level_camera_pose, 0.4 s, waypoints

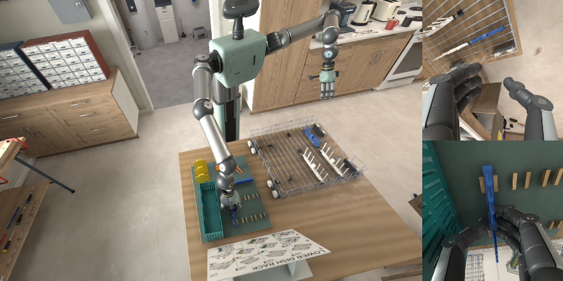R 16 965 373, 10 98 -16, 98 -7 19, 9, tips 0 -14 145, 23 8 147, 0 13 147, -23 9 147. L 603 713 932, 13 96 -25, 25 21 94, 35, tips 0 27 145, 23 -26 146, 0 -26 146, -23 -26 147. Base. Camera 1014, -7 75 66, 100 10 0
R504741343510598484598493519009t500500500i500500500m500500500r500500500 L651678483513596475525521594035t500500500i500500500m500500500r500500500 B500500500

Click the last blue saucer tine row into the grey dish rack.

R504732343511598484598492519000t500535477i500482491m500479490r500482491 L651678483513596475525521594036
